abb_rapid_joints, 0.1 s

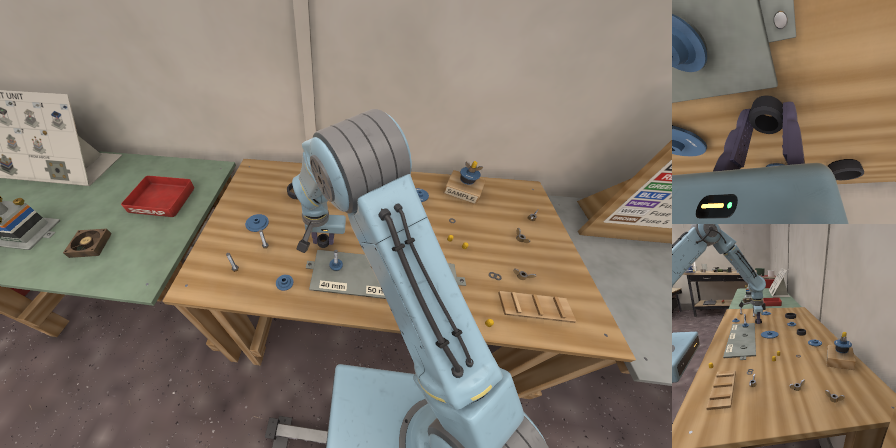R joints -43 43 -11 100 1 44 10, 492 306 27, 0 0 -100, -5 100 0, 34. Torso joints 508. Base. Camera 17 194 653, 65 8 -76, 12 -99 0
MoveAbsJ [-42.6,42.9,-10.8,100.1,0.8,44.4,10.4], vmax, fine, tool0;
g_MoveTo 34.0;
Set_torso [508.4];
Set_base [0.0,0.0,0.0];

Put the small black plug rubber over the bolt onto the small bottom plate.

MoveAbsJ [-42.8,39.1,-10.9,100.6,-1.7,48.2,8.6], vmax, fine, tool0;
g_MoveTo 32.0;
Set_base [0.0,-0.2,0.0];
